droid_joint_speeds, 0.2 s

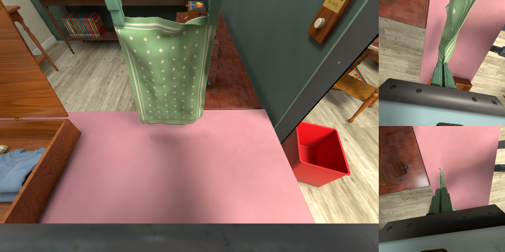R joints 145 5 -95 50 -65 106 -45, 570 -50 418, 0 1 -100, -100 -5 0, 2. L joints 144 21 -92 64 111 -108 -41, 564 149 418, 0 -1 -100, -100 -3 0, 2. Torso joints 415. Base. Head 0 52. Camera 184 0 535, 62 0 -79, 0 -100 0

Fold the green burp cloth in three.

[0.00, 0.00, 0.00, 0.00, 0.00, 0.00, 0.00, 1.00, 0.00, 0.00, 0.00, 0.00, 0.00, 0.00, 0.00, 0.99, 0.000, 0.000, 0.000, 0.00, 0.00, 0.00]
